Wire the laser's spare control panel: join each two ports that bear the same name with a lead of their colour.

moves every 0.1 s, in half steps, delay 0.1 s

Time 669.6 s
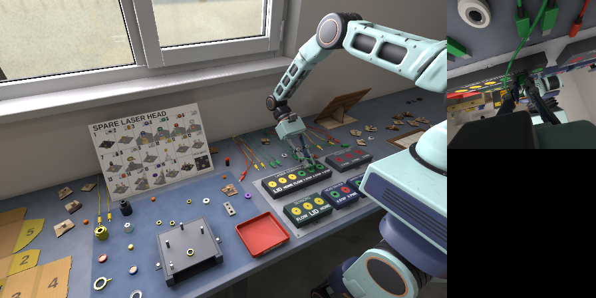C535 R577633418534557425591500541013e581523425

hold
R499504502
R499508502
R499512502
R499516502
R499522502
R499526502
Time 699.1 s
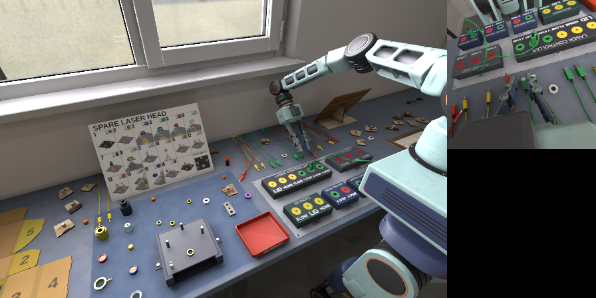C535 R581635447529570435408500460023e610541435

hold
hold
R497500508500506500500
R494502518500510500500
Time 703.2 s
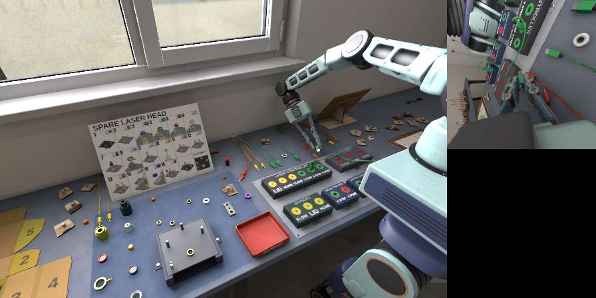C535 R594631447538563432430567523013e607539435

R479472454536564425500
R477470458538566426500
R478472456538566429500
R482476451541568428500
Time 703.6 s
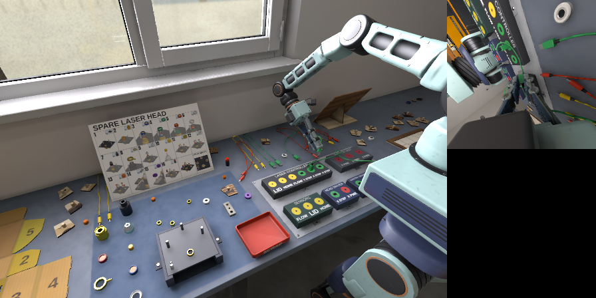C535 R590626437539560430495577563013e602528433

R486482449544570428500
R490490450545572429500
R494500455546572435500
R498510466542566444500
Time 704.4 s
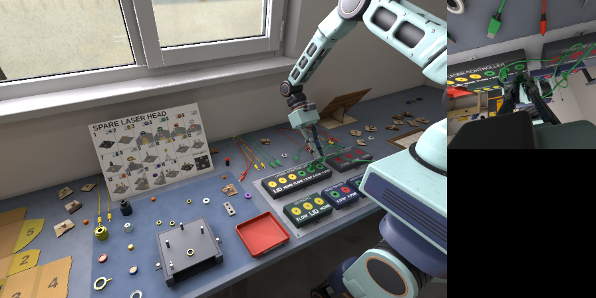C535 R588626421530570435590502543013e592506424

R500504500503502500500
hold
hold
hold
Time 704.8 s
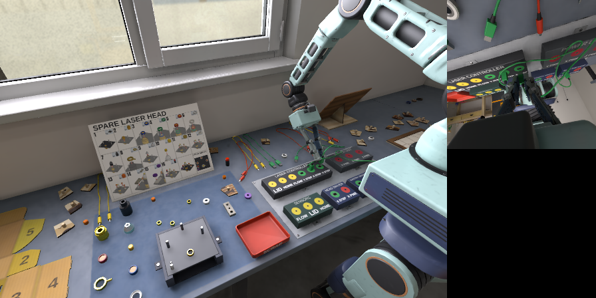C535 R588627421529571436591500541013e591505423

hold
R500504500
R500508500
R500510500
R500510500
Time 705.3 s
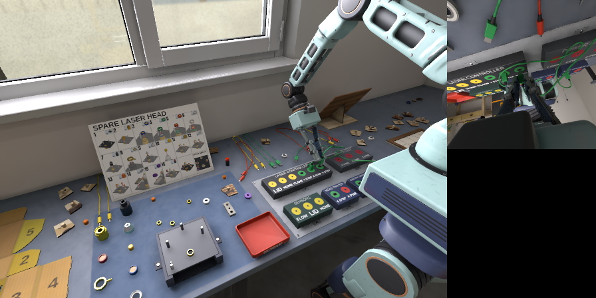C535 R588628421529571436591500541013e591506424

R500510500
R500510500
R500510500
R500512500
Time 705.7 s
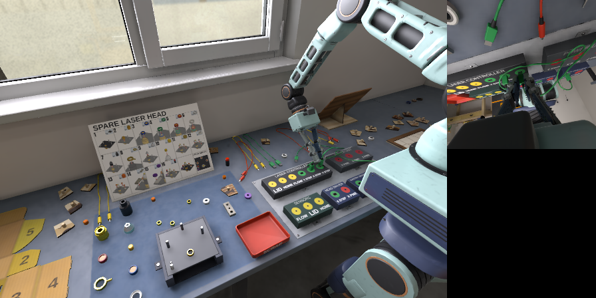C535 R588630421529571435591500541013e591507424

R501516498
R501516498
R501518498
R501522498
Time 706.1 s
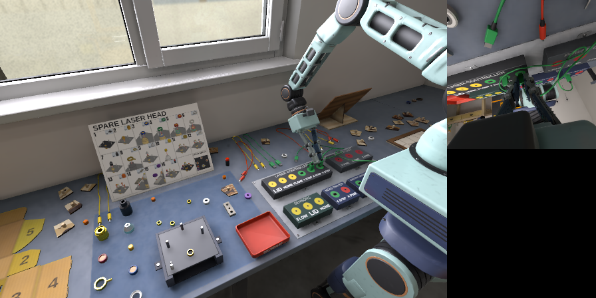C535 R587631421529570435591500541013e591509425

R501524498
R501524498
R501526498
R501530498
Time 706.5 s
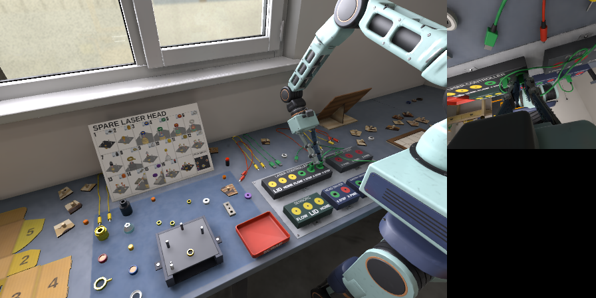C535 R587632422529570435591500541013e590511425

R499502502500500500500
R500502500502500501500
hold
hold
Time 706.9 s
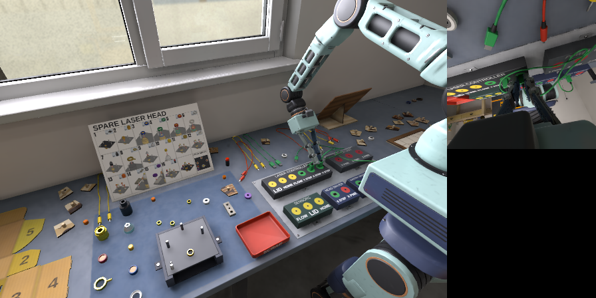C535 R587632422529570434591500541013e590511425

hold
hold
R501500498504500501500
R501498498
hold
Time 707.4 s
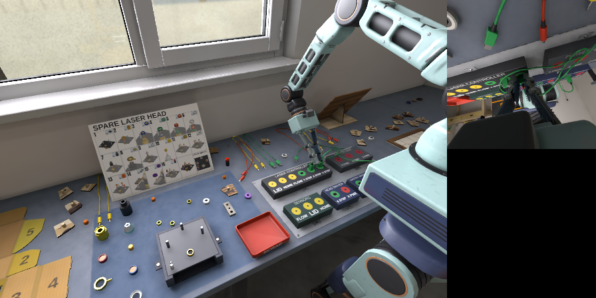C535 R587632421529571436591500541013e591509425

hold
R500498500498500499513
hold
hold
hold
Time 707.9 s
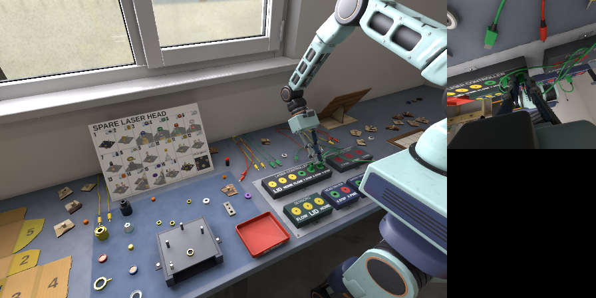C535 R588631421529571435591500541020e591509425

hold
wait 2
R499498504
R494494511497496508500
R491490518493488520500
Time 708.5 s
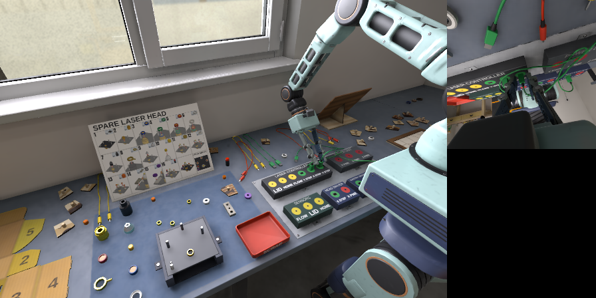C535 R587631422529571435591500541026e591509425

R488486523486474539500
R482480527478458563500
R479478532476446582500
R478482533480440590500
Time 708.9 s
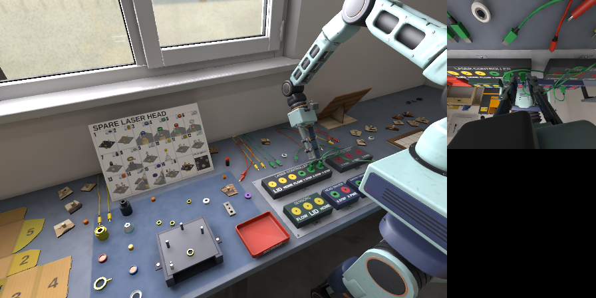C535 R584628426521571433577530556026e599510428

R474490531486438592500
R473500532491438596500
R476508532497438595500
R478514529504440595500
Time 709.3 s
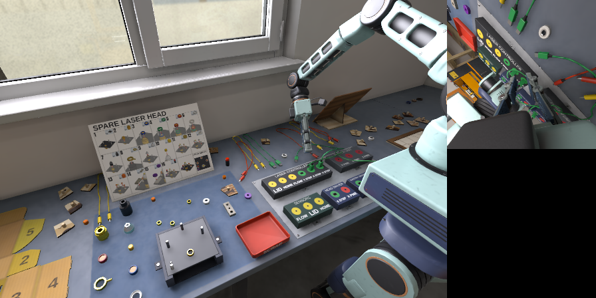C535 R579626434503572430509569572026e615515432

R481516526511440596500
R488516523518438593500
R492516517521442586500
R494518511522452574500
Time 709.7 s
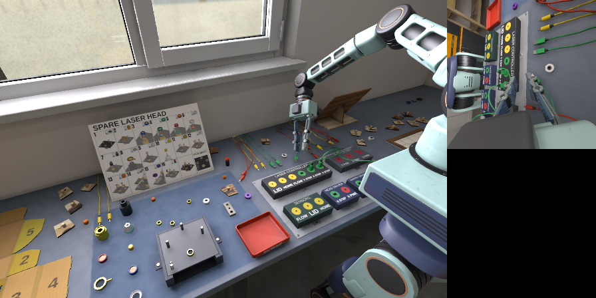C535 R576629440483572432433543561026e630525434

R499518504519464554500
R500514503513478532500
R499510502508490516500
R500508500
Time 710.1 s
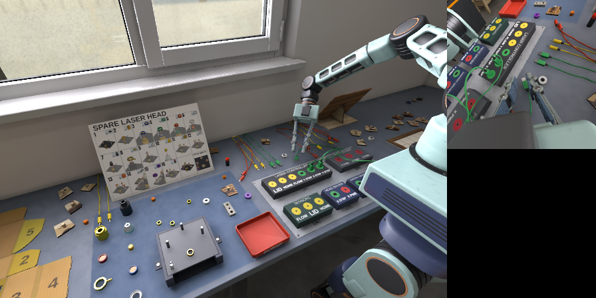C535 R575632441473571435410504542026e641531433

R500506497
R499504494
R498504493
hold
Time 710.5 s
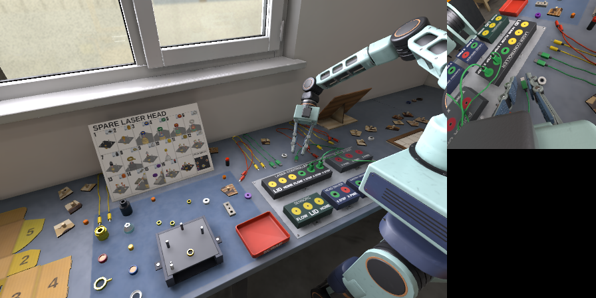C535 R575633441471571436409499540026e641532433

R500500500
hold
hold
R502506507500498500500
R503512512500496500500
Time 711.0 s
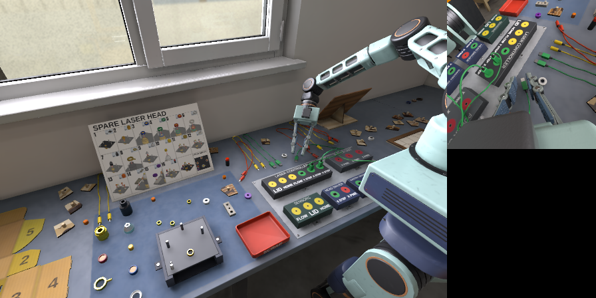C535 R575634441471572436408499540026e641532433

R502516511500494500500
R502518507
R502520504
R502520501
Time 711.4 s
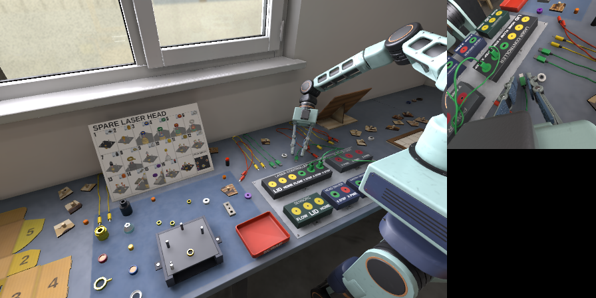C535 R575637443473571435407499538026e639536434

R500516500
R500512500
hold
R500502500
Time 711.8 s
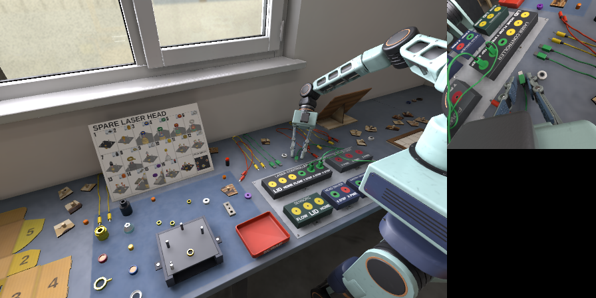C535 R575640443473571435407499538026e638538434

hold
hold
R500502500500500500474
hold
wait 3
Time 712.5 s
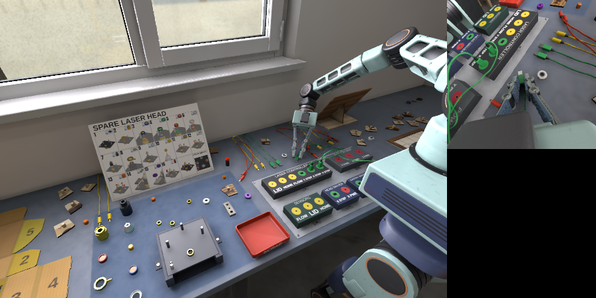C535 R575640443473571435407499538014e638539434

hold
hold
hold
hold
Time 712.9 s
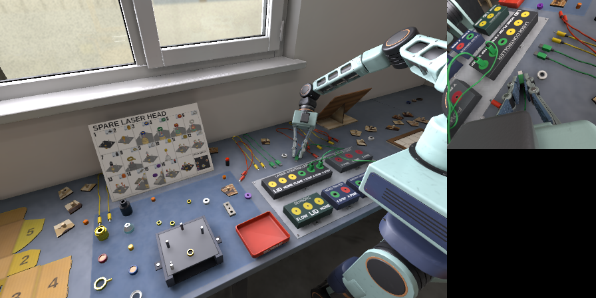C535 R575641443473571435407499538013e638539434

hold
R499492494
R500480490
R503460480e526466492
R503442470
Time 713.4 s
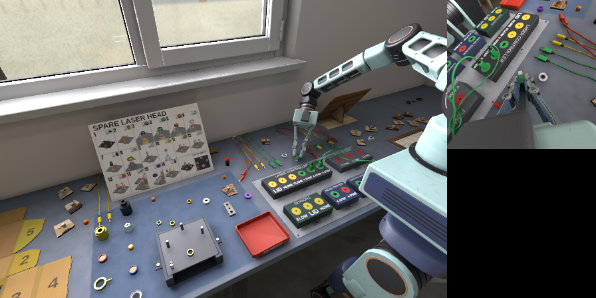C535 R575637442473572436407499538013e639536434

R506422459
R506406452497502498500
R505398446490512483500
R502398447484524465500
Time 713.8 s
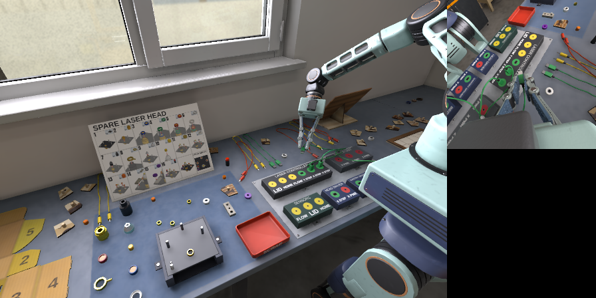C535 R577620432474572436408502540013e647521430

R500402443479540442500
R502410434476552422500
R507436418479558412500
R510464403484560411500
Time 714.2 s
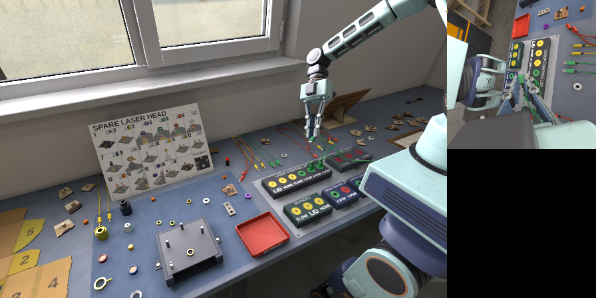C535 R577600418486572432438547563013e640497423

R515492394490562410500
R519514392497562408500
R517542403502562407500
R518568419509562407500
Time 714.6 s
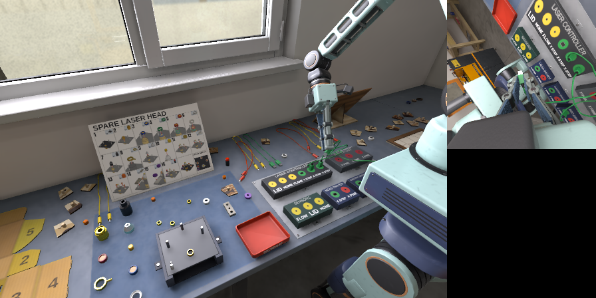C535 R581600395504572431513568572013e623481413

R521588448515560409500
R522594474520560413500
R519580492525552424500
R517564498525542436500
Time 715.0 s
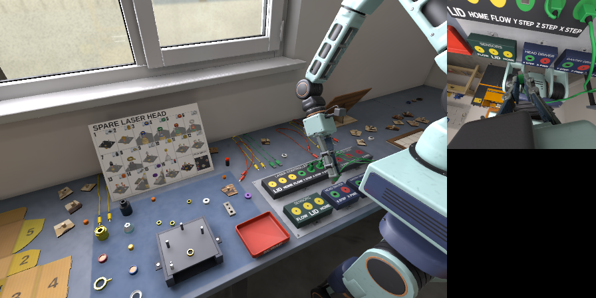C535 R585619385521571433578529555013e601487415

R511544498518528459500
R507528500511516478500
R503514502506508492500
hold
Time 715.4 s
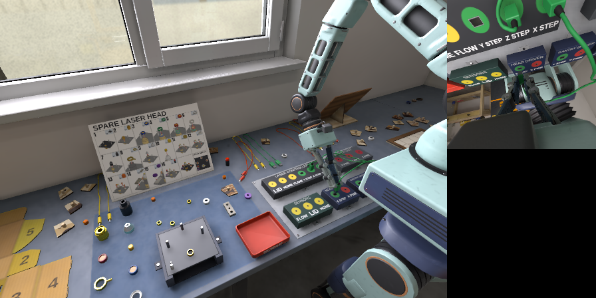C535 R587627385529571436591500541013e588493415

R501502498500500500500
hold
R500500500
hold
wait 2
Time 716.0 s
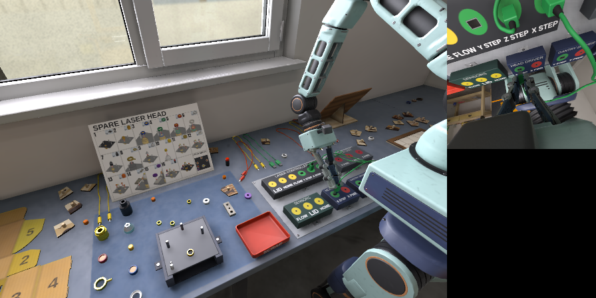C535 R587628385528571436591500541013e587494415

R500502500
R502506501
R502510501
R500510500
R500510500
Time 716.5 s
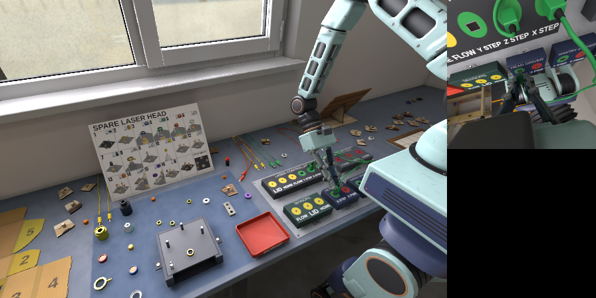C535 R587629385528571436591500541013e587495416

R500510500
R500512500
R500514500
R500514500
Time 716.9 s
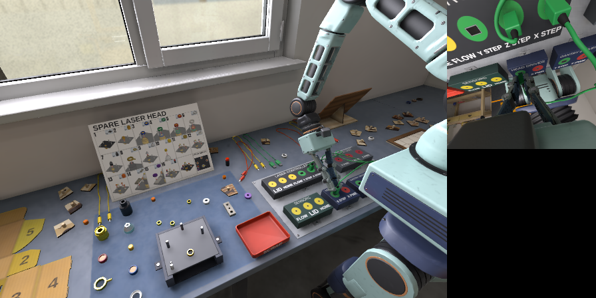C535 R587631385529571436591500541013e586497417

R500516500
R500520500
R501522498
R501522498
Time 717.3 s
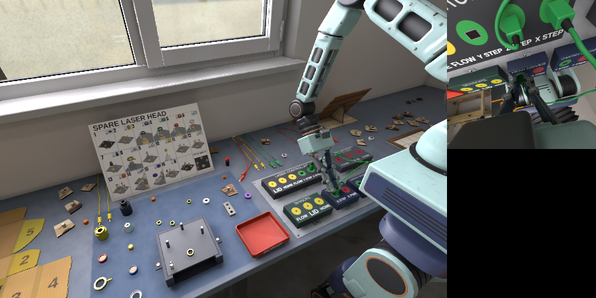C535 R587632385529570435591500541013e586498418

R501524498
R501528498
R500500500503500500500
hold
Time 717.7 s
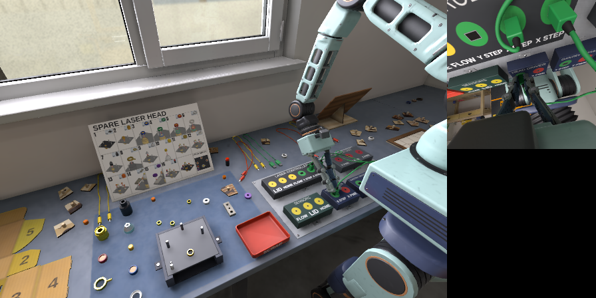C535 R587632385529570434591501541013e586499418

hold
hold
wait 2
R501498498504500501500
hold
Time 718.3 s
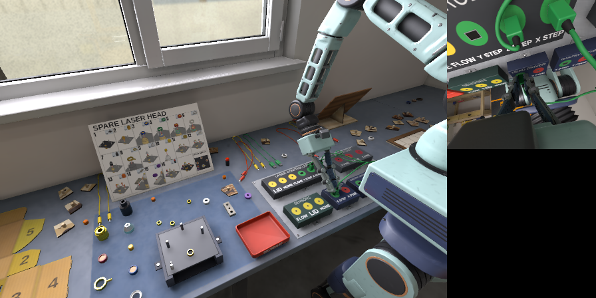C535 R587632385529570435591500541013e586499418

hold
R500498500
hold
hold
R500500500
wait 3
R500500500500500500510
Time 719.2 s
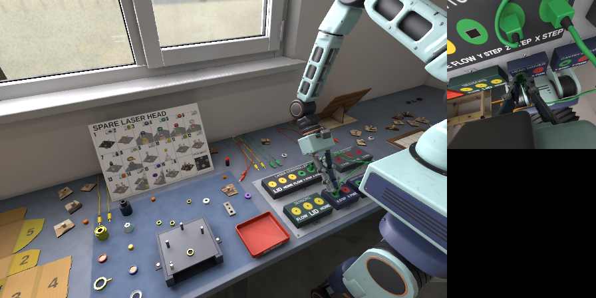C535 R587632385529571436591500541013e586498417

hold
hold
hold
R499498502
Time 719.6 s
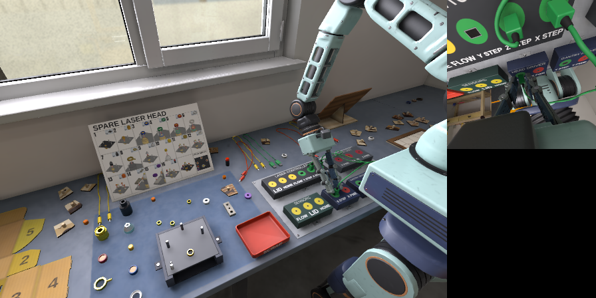C535 R587632385529571436591500541023e586498417

R497494508
R492486517499504494500
R487476528501512486500
R482464537503526472500
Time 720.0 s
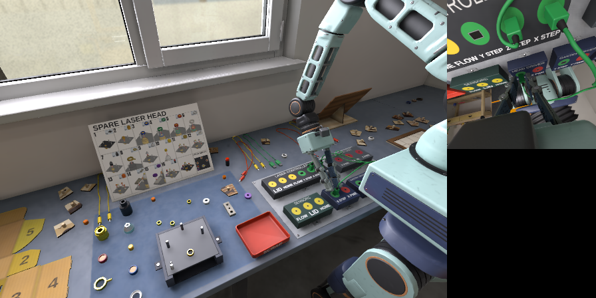C535 R586630387529571436592498540023e586497417

R476448542510544453500
R472438544515558436500
R466434545518562426500
R460442550517562420500
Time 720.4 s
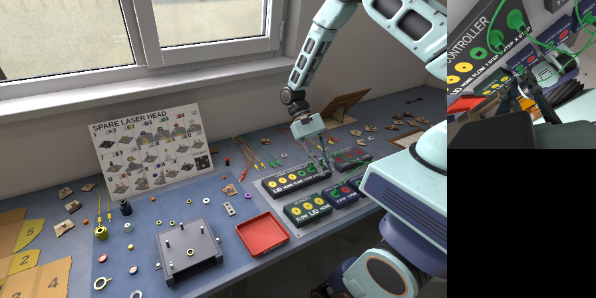C535 R581619396531565431593465509023e581495412

R452460557518560419500
R447480560521560416500
R443504560523558415500
R442526557525554416500
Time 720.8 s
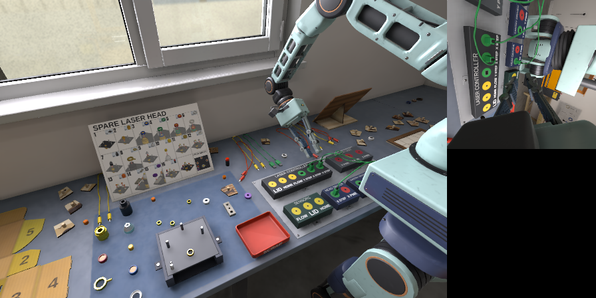C535 R571610408535556424551421465023e569503410

R445540554529554417500
R448550549537554418500
R451554546543552422500
R452552544547554428500
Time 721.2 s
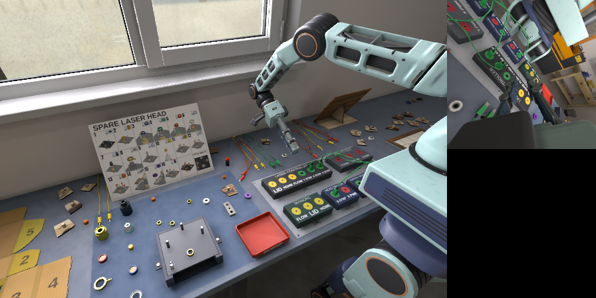C535 R559617420536550421479422441023e560527411

R452548544553558430500
R457542538552556437500
R466536529550550450500
R476530519545542464500e470486473
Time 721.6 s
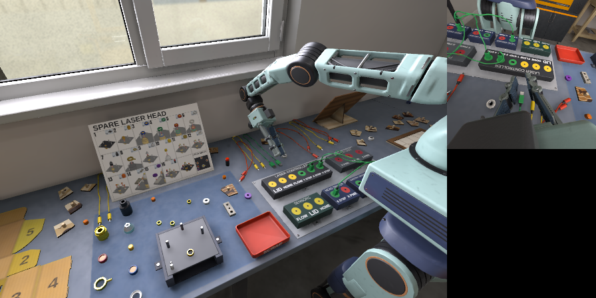C535 R550626429534558426429465440023e558543411

R486522512534528481500e464478461
R492516507522514494500e469482462
R496508505511506498500
R502506501
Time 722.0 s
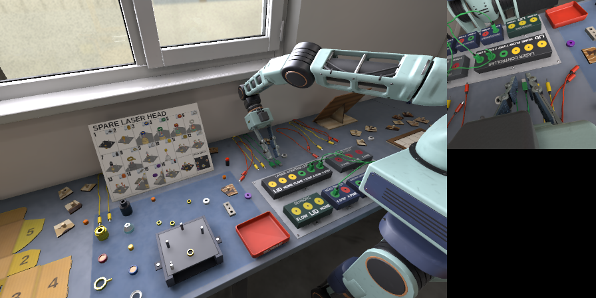C535 R546631432531570435410499456023e552540405

R502506497
R502504494
hold
hold
